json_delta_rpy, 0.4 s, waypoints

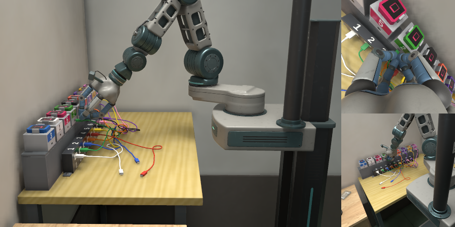R 623 72 140, 68 10 -73, 11 -99 -3, 9, tips 0 -17 158, 7 0 157, 0 11 158, -8 0 157. Base. Camera 267 1257 479, 5 -96 -27, -100 -5 0

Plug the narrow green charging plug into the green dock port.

{"arm": {"position": {"x": 6.6, "y": 0.1, "z": 0.7}, "rotation": {"roll": 0.0, "pitch": -0.3, "yaw": -0.1}, "grip": 0.00, "thumb": {"thumb_x": 0.0, "thumb_y": 23.0, "thumb_z": -14.5}, "index": {"index_x": -30.3, "index_y": 0.0, "index_z": -23.2}, "middle": {"middle_x": 0.0, "middle_y": -33.7, "middle_z": -24.6}, "ring": {"ring_x": 31.2, "ring_y": 0.0, "ring_z": -23.6}}}
